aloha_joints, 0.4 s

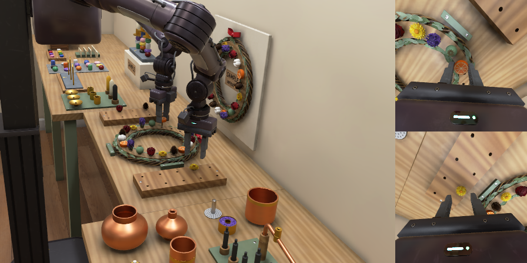R joints 72 53 -108 104 -60 -18 94, 389 -236 87, 0 0 -100, -69 72 0, 42. L joints 65 32 -103 94 -65 -23 94, 394 117 62, 0 0 -100, 82 58 0, 31. Torso joints 857. Base. Camera -73 -1307 664, 37 84 -40, 93 -37 7
[1.129, 0.559, -1.791, 1.639, -1.130, -0.405, 1.646, 0.29, 1.254, 0.918, -1.892, 1.809, -1.044, -0.317, 1.646, 0.39, 0.857, 0.000, 0.000, 0.000]

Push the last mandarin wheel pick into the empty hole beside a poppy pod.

[1.093, 0.552, -1.765, 1.610, -1.129, -0.422, 1.763, 0.00, 1.255, 0.918, -1.892, 1.809, -1.045, -0.317, 1.646, 0.39, 0.857, 0.000, 0.000, 0.000]
